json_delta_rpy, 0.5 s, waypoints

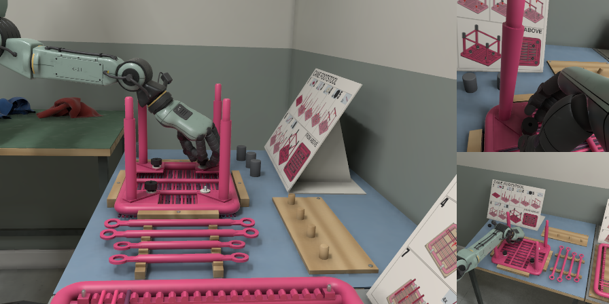R 585 105 60, 11 36 -93, 96 -29 0, 33, tips 19 30 149, 31 82 150, 8 82 150, -13 49 80. Base. Camera 834 -947 372, -16 95 -27, 98 18 3

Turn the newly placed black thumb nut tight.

{"arm": {"position": {"x": 8.4, "y": 3.1, "z": -0.9}, "rotation": {"roll": 0.0, "pitch": 0.0, "yaw": -0.5}, "thumb": {"thumb_x": -0.1, "thumb_y": -0.2, "thumb_z": 0.0}, "index": {"index_x": 0.0, "index_y": -0.1, "index_z": 0.0}, "middle": {"middle_x": 0.0, "middle_y": 0.7, "middle_z": 0.0}, "ring": {"ring_x": 0.0, "ring_y": 0.0, "ring_z": 0.1}}}
